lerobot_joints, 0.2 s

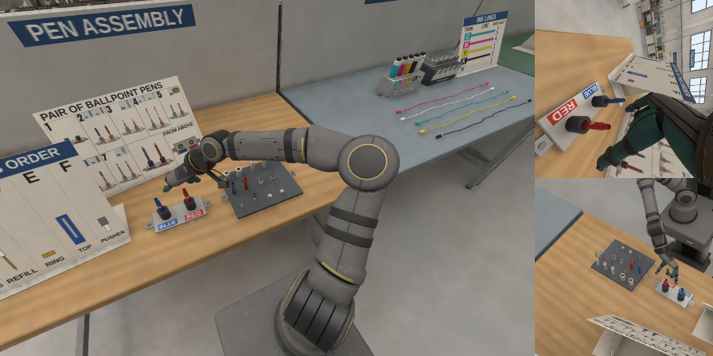R joints 61 46 89 112 -28 29 -68, 498 160 117, 49 3 -87, 0 100 3, 57, tips 12 -8 104, 12 87 104, 6 37 62. Torso joints 494. Base. Camera 11 124 615, 60 -29 -74, -44 -90 0
{"j1.pos": 60.9, "j2.pos": 45.9, "j3.pos": 88.9, "j4.pos": 112.0, "j5.pos": -28.2, "j6.pos": 28.8, "j7.pos": -68.5, "grip.pos": 71, "thumb_x.pos": 12.4, "thumb_y.pos": -7.6, "thumb_z.pos": 104.1, "index_x.pos": 12.5, "index_y.pos": 87.2, "index_z.pos": 104.4, "middle_x.pos": 5.7, "middle_y.pos": 37.1, "middle_z.pos": 61.7, "t1.pos": 493.8, "forward.pos": 0.0, "left.pos": 0.0, "turn_left.pos": 0.0}

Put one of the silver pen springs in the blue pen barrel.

{"j1.pos": 60.9, "j2.pos": 45.9, "j3.pos": 88.9, "j4.pos": 112.0, "j5.pos": -28.2, "j6.pos": 28.8, "j7.pos": -68.5, "grip.pos": 75, "thumb_x.pos": 12.4, "thumb_y.pos": -10.0, "thumb_z.pos": 103.5, "index_x.pos": 12.6, "index_y.pos": 88.5, "index_z.pos": 104.3, "middle_x.pos": 5.6, "middle_y.pos": 37.1, "middle_z.pos": 61.2, "t1.pos": 493.8, "forward.pos": 0.0, "left.pos": 0.0, "turn_left.pos": 0.0}
